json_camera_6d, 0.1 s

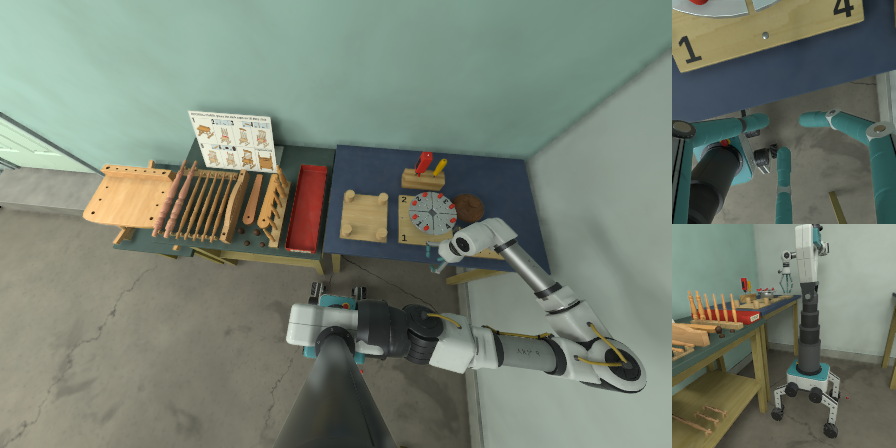R 402 150 924, 1 36 93, 63 72 -29, 36, tips 0 -24 200, 22 12 200, -21 12 200. Base. Camera 1851, -1 -36 -93
{"arm": {"position": [0.402, 0.150, 0.924], "rotation": [0.777, -0.590, 0.217, 0.629, 0.722, -0.288], "gripper": 0.036, "thumb": [0.000, -0.024, 0.200], "index": [0.022, 0.012, 0.200], "middle": [-0.021, 0.012, 0.200]}, "base": [0.000, 0.000, 0.000]}

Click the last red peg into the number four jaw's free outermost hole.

{"arm": {"position": [0.403, 0.150, 0.925], "rotation": [0.778, -0.589, 0.220, 0.628, 0.723, -0.287], "gripper": 0.036, "thumb": [0.000, -0.024, 0.200], "index": [0.022, 0.012, 0.200], "middle": [-0.022, 0.012, 0.200]}, "base": [-0.002, 0.048, 0.000]}
